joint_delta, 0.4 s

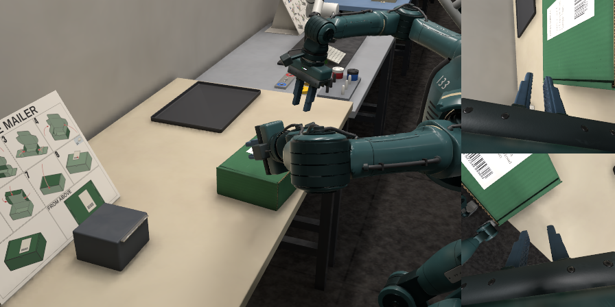R joints 99 40 -91 101 89 -88 -8, 495 -154 160, 17 2 -99, 92 -36 15, 30. L joints 108 57 -125 128 10 -34 1, 504 130 146, 76 -47 -44, -38 23 -90, 19. Torso joints 331. Base. Camera -5 1198 752, 42 -78 -46, -88 -47 -1

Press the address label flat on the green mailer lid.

R514599500523501493519501 L584642423403738716187511 T501 B500500500
